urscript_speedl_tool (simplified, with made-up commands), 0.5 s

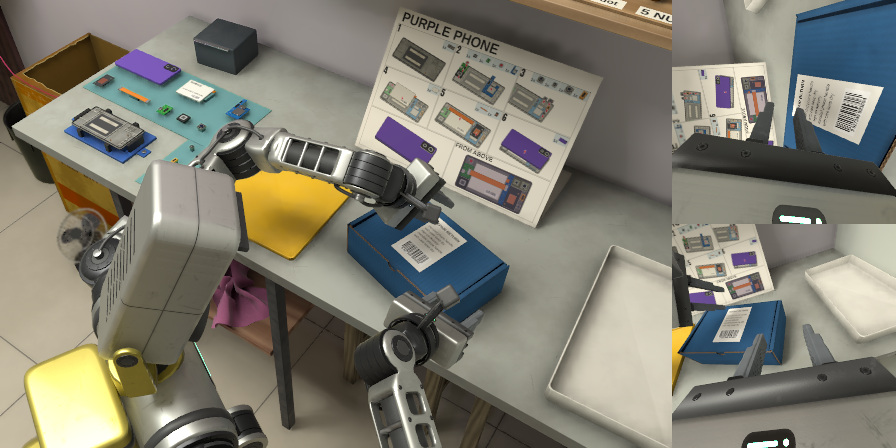R 190 818 588, 59 42 68, 76 0 -66, 52. L 185 830 804, 63 70 32, -63 71 -32, 29. Base. Camera 973, 1 73 68, 100 -1 0

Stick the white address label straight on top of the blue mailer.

right: speedl(in_tool([0.000, 0.000, 0.000, 0.00, 0.00, 0.00]), a=5)
right: rq_move(117)
left: speedl(in_tool([-0.096, 0.066, -0.158, 0.00, 0.00, 0.01]), a=5)
left: rq_move(139)
set_base([0.000, 0.000, 0.000])
